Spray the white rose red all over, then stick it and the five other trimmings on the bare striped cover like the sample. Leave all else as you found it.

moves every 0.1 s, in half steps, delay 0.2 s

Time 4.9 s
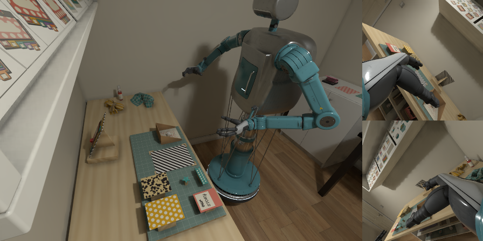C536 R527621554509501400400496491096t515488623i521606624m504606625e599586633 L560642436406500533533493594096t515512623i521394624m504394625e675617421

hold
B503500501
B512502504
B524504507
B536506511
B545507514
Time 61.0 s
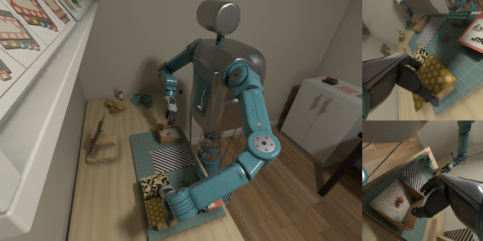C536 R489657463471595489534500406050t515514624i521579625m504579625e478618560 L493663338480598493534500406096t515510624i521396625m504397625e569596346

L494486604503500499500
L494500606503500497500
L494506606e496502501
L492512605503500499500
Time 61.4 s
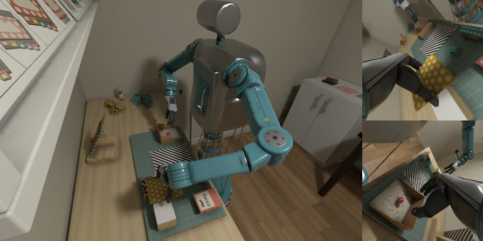C536 R489657463471595489534500406050t515514624i521579625m504579625e478618560 L492658358482598493534500406096t515510624i521396625m504397625e573592345

L492514605503500499500
L494520604503500497500
L493524601
L493530601503500499500
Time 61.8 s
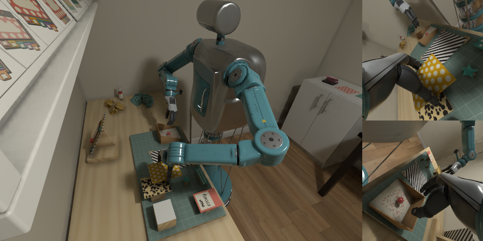C536 R489657463471595489534500406050t515514624i521579625m504579625e478618560 L490660381484599494534500406096t515510624i521396625m504397625e570597346

L494536599503502499500
L493542595501502498500
L493546589501500498500
L494544572
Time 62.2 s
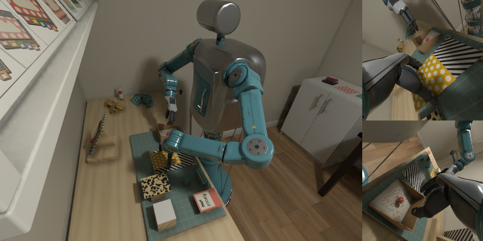C536 R489657463471595489534500406050t515514624i521579625m504579625e478618560 L489666400485599495533501406096t515510624i521396625m504397625e565604349

L497536552501500498500
L499520527
hold
hold
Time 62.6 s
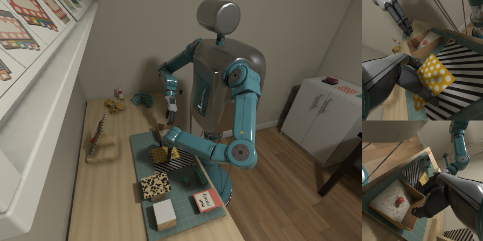C536 R489657463471595489534500406050t515514624i521579625m504579625e478618560 L488675415487599496533500406096t515510624i521396625m504397625e559615356

L500500500
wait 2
L500508500503500497500
L500516500504500493500
L500522500503500492500
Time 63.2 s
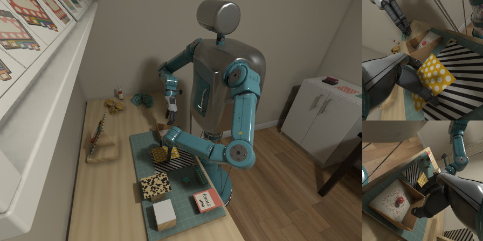C536 R489657463471595489534500406050t515514624i521579625m504579625e478618560 L488676416487599496533500406096t515510624i521396625m504397625e558616357

L500524500502500494500
L500520500501500496500
L498514499
L500508500
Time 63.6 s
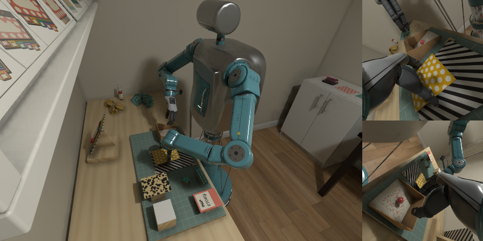C536 R489657463471595489534500406050t515514624i521579625m504579625e478618560 L488680416492600498533501406096t515510624i521396625m504397625e557617358

hold
hold
hold
hold
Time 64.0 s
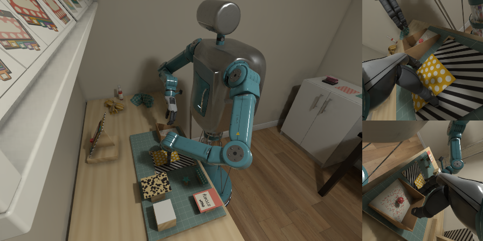C536 R489657463471595489534500406050t515514624i521579625m504579625e478618560 L488682416492600498533501406096t515510624i521396625m504397625e557618358

Lt501495501i500501500m500502500
Lt500498500i500501500m500501500
Lt500501500i500499500m500499500
Li500497499m500498500
Lt500501500i500496499m500497500
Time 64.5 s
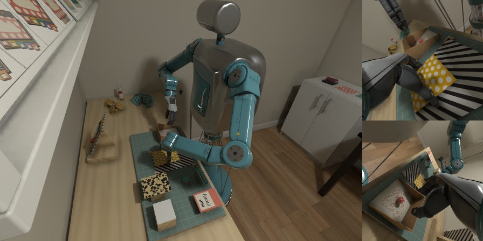C536 R489657463471595489534500406050t515514624i521579625m504579625e478618560 L488682416492600498533501406096t515512622i521397625m504397625e557618358

Li500496498m500496500
Lt500505498i500494497m500493498
Li500496498m500493497
Li500498499m500496498
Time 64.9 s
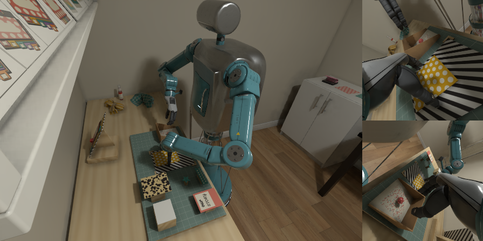C536 R489657463471595489534500406050t515514624i521579625m504579625e478618560 L488682416492600498533501406096t515513622i521392623m504393625e557618358

hold
L498496499m500501500
L500482494495500502500
L505468487489500507500
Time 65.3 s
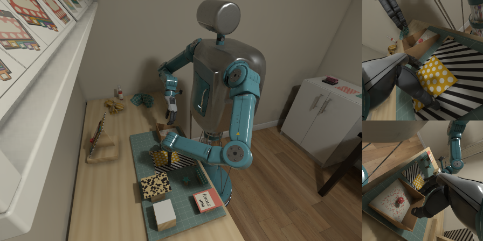C536 R489657463471595489534500406050t515514624i521579625m504579625e478618560 L488682416492600498533501406096t515517621i521390622m504389623e557618358

L508472477481502513500
L511486468473502516500
L512494464471502518500
L512494466473502518500
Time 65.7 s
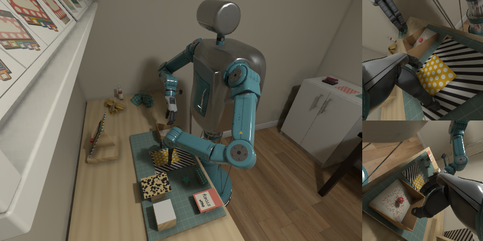C536 R489657463471595489534500406050t515514624i521579625m504579625e478618560 L489677412486598488533493406096t515517621i521390622m504390623e558615356

L508506475479502512500
L505518487487502506500
L501522496
L503518499
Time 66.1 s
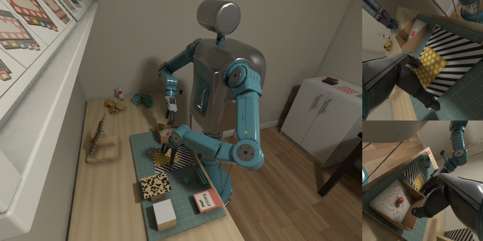C536 R489657463471595489534500406050t515514624i521579625m504579625e478618560 L491677405476593471533480408096t515517621i521390622m504390623e563612354

L501516498498500499500
L501514498
hold
Li502499500
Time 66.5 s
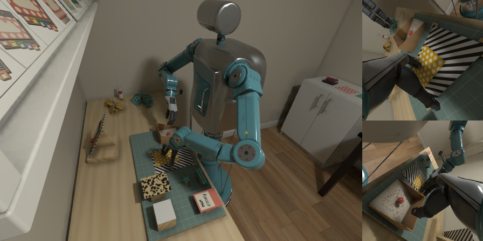C536 R489657463470595489534500406050t515514624i521579625m504579625e478618560 L491679406474592472533481407096t515517621i520391622m504390623e564613354

hold
L499512497i503499500
hold
Li503498499
L499508497i503498499
L500482494
L498452487497498497500
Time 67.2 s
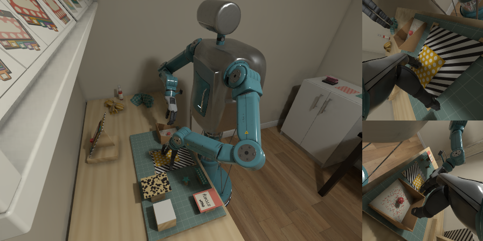C536 R489657463471595489534500406050t515514624i521579625m504579625e478618560 L491679405473592473533482407096t515517621i520391622m504390623e564613354

L491434457505498498500
L486436423511500498500i499501501
L481448401514500496500
L480460392516498495500
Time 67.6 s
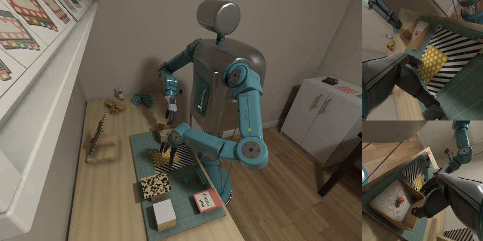C536 R489657463471595489534499406050t515514624i521579625m504579625e478618560 L490669399475593474533483407096t515517621i523389622m504390623e565607351

L479474387518498496500i499501500
L479484389518498496500
L483494408516498497500
L488500430513500498500
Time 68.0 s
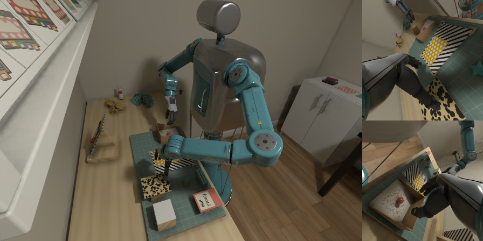C536 R489657463471595489534500406050t515514624i521579625m504579625e478618560 L485661374479597487533495406096t515517621i521391622m504390623e568596346

L492500461
L496500486
hold
hold
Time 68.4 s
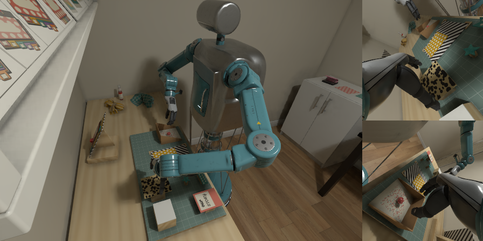C536 R489657463471595489534500406050t515514624i521579625m504579625e478618560 L483661364479598493533501406096t515517621i521390622m504390623e567597346

hold
L498514499
L494528498
L494534498
L494532498
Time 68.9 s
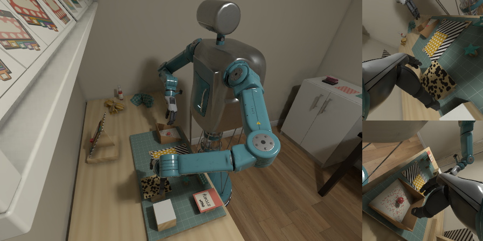C536 R489657463471595489534500406050t515514624i521579625m504579625e478618560 L483663364480598493533500406096t515517621i521390622m504390623e566599347

L494526498
L496520499
hold
L500504500
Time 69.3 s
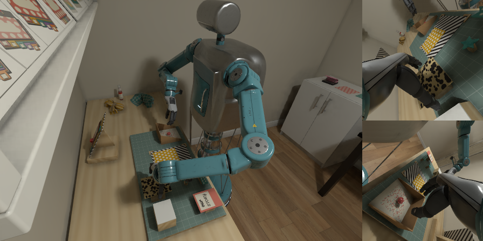C536 R489657463471595489534500406050t515514624i521579625m504579625e478618560 L482669364480598493533500406096t515517621i521390622m504390623e564602348

hold
hold
Lt500493503i500505503m500504503
hold
Li500505502m500504502
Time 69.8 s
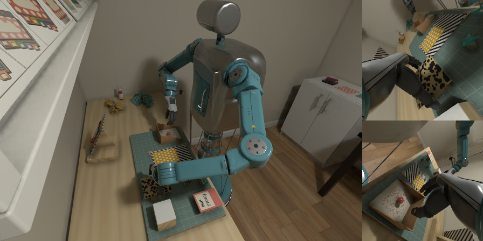C536 R489657463471595489534500406050t515514624i521579625m504579625e478618560 L482670364480598493533500406096t515516622i521391623m504390623e564602348

Lt500497501i500503501m500506500
Lt500498501
Lm500505500
Lt500502499m500501500
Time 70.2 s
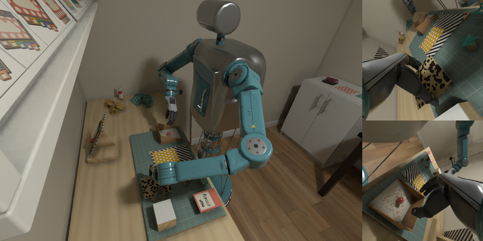C536 R489657463471595489534500406050t515514624i521579625m504579625e478618560 L482670364480598493533500406096t515510624i521396625m504397625e564602348

Lt500495502i500505502m500501501
Lt500492502i500507502m500502501
hold
Lt500493502i500507501m500503500
hold
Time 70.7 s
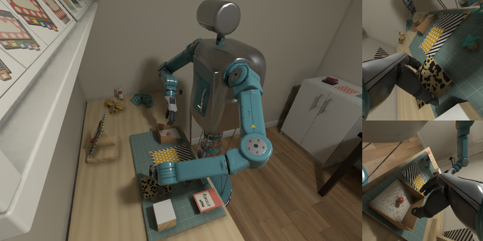C536 R489657463471595489534500406050t515514624i521579625m504579625e478618560 L482670364480598493533500406096t515509624i521397625m504398626e564602348

hold
Li500505501
hold
hold
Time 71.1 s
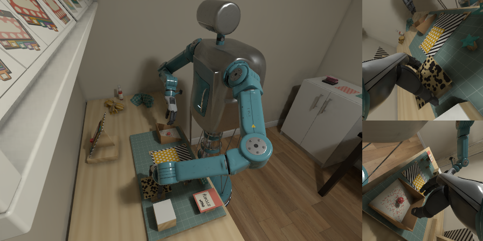C536 R489657463471595489534500406050t515514624i521579625m504579625e478618560 L482670364480598493533500406096t515509624i521399625m504398625e564602348

L502474507501500498500e505478491
L506448519e511468487
L517444550501500498500
L529460584503500497500
L535482601504500495500
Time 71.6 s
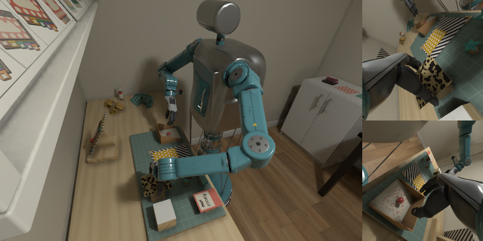C536 R489657463471595489534500406050t515514624i521579625m504579625e478618560 L483663366480598492534499406095t515509624i521399625m504398625e566597346

L537500603502500494500
L535520601502500494500
L534536598504500495500
L534548594
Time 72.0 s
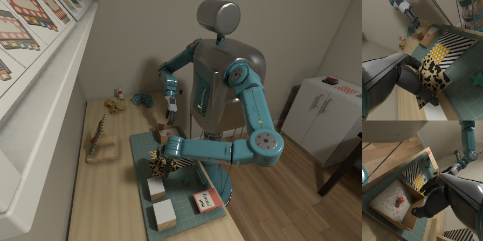C536 R489657463471595489534500406050t515514624i521579625m504579625e478618560 L489660385483598493534499406095t515509624i521399625m504398625e569596346

L532552587503502497500
L526548572
L519538555501500496500
L511520531
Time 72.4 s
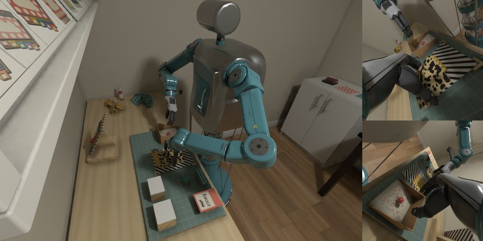C536 R489657463471595489534500406050t515514624i521579625m504579625e478618560 L497671407487599495533500406095t515509624i521399625m504398625e567605350

hold
L500500500
hold
hold
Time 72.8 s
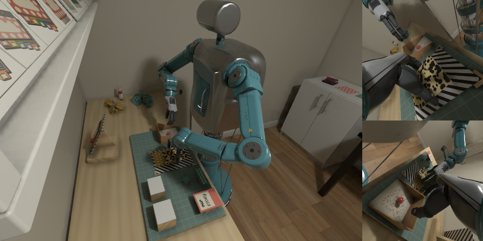C536 R489657463471595489534500406050t515514624i521579625m504579625e478618560 L499674412488599496534500406095t515509624i521399625m504398625e566608351

L498512499499500504500t502493502i499504501
L498522499498500506500
L500526500
L500522500499500502500
L500518500t499493501
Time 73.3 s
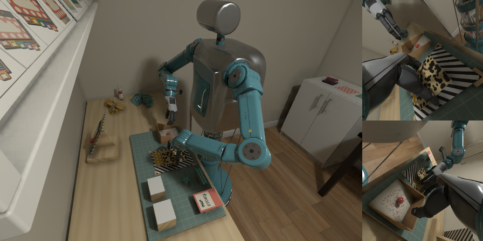C536 R489657463471595489534500406050t515514624i521579625m504579625e478618560 L499678412486599495534500406095t516509624i521398625m504398625e567609352

L500512500
L500506500
hold
hold
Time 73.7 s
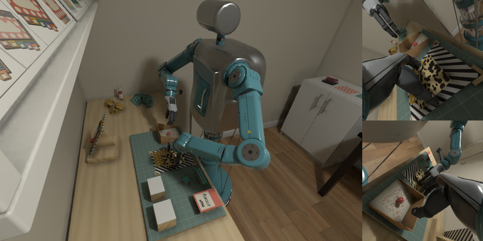C536 R489657463471595489534500406050t515514624i521579625m504579625e478618560 L499681412485599495534500406095t516509624i521398625m504398625e567610352

Lt499495501i500504501
Lt500498500i500501500m500501500
Lt500501500i500499500m500499500
Li500498500m500498500
Lt500501500i500498500m500498500
Lt500502500i500498500m500497500
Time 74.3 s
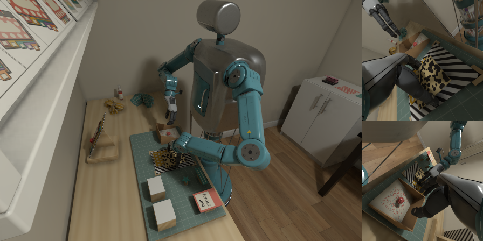C536 R489657463471595489534500406050t515514624i521579625m504579625e478618560 L499681412485599495534500406096t515510623i521398625m504398625e567610352

Lt500505499i500496499m500494499
Lt500506497i500494497m500493497
Lt500505498i500496498m500496498
Lt500502499
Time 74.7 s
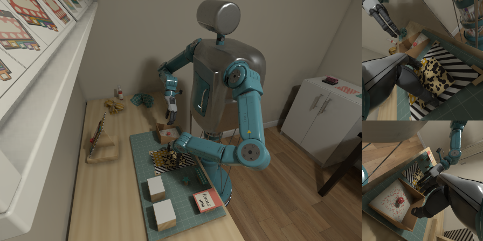C536 R489657463471595489534500406050t515514624i521579625m504579625e478618560 L499681412485599495534500406096t515513623i521393624m504393625e567610352

L501498498
L502484494495500502500
L504470489490500503500
L508474477484502505500
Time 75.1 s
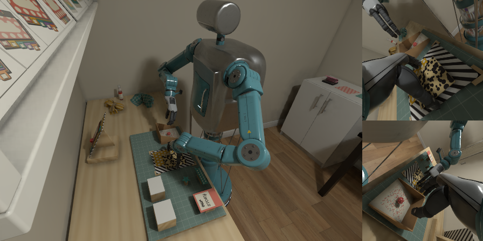C536 R489657463471595489534500406050t515514624i521579625m504579625e478618560 L499680412485599494534500406096t515516621i521390622m504390623e567609352

L510486465476502509500
L511494461473502510500
L510498463473502510500
L508508475483500507500
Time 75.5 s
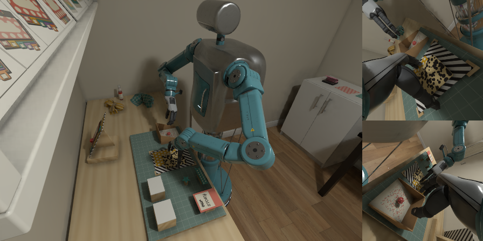C536 R489657463471595489534500406050t515514624i521579625m504579625e478618560 L500676407481597483533490406096t515516621i521390622m504390623e569606350

L504520489492500504500
L501524496
L500518500
L501514498
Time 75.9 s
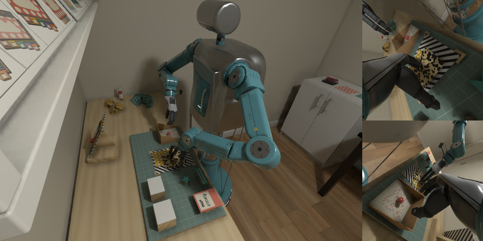C536 R489657463471595489534500406050t515514624i521579625m504579625e478618560 L501678401476593471533480408096t515516621i521390622m504390623e572605350

Li502499500
Li502499499
Li503499499
hold
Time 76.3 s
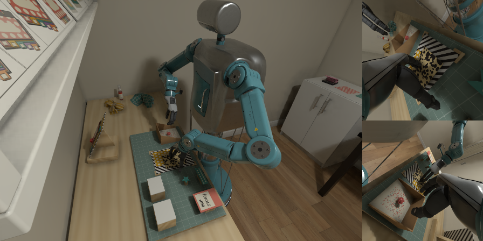C536 R489657463471595489534500406050t515514624i521579625m504579625e478618560 L502678401475593473533482407096t515516621i519391622m504390623e572605350

hold
L499482496i503499500
L501454490
L501432466498500499500
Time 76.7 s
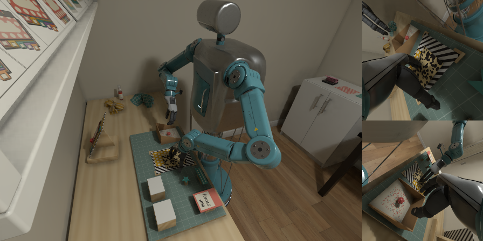C536 R489657463471595489534500406050t515514624i521579625m504579625e478618560 L502678401475593473533482407096t515516621i520390621m504390623e572604349

L505428441504500499500i499500501
L506428422506500500500
L510436415508500501500i499501500
L524452411510500501500
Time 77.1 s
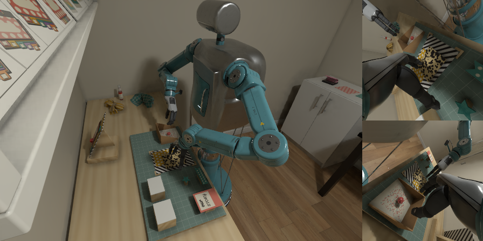C536 R489657463471595489534499406050t515514624i521579625m504579625e478618560 L502664392475593474533483407096t515516621i522389622m504390623e577589345

L543468411509500503500
L560490417509498503500
L571508423510498501500
L578522432510500501500
